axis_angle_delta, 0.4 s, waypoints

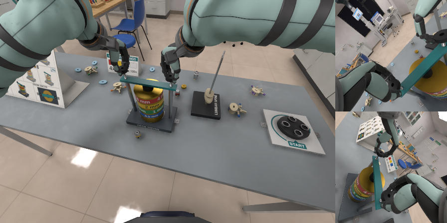R 546 -9 237, 0 0 -100, 86 52 0, 24, tips 12 20 104, 18 57 105, 3 55 106. L 585 144 237, 0 0 -100, -97 24 0, 24, tips 12 -20 105, 17 -57 105, 3 -56 105. Base. Head 0 36. Camera 222 1 477, 62 0 -79, 0 -100 0

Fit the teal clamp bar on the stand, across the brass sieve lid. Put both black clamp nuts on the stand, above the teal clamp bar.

right position: 0.1 -0.1 -0.2; gripper: 1.0; thumb: 0.3 2.7 -0.9; index: -0.1 -1.8 -0.6; middle: 0.0 -0.9 -0.3
left position: 0.0 -0.1 -0.3; rotation: -0.04 0.25 0.97 0.7; gripper: 1.0; thumb: 0.3 -2.8 -0.9; index: 0.0 1.9 -0.7; middle: 0.1 0.9 -0.3
base: 0.0 0.0 0.1
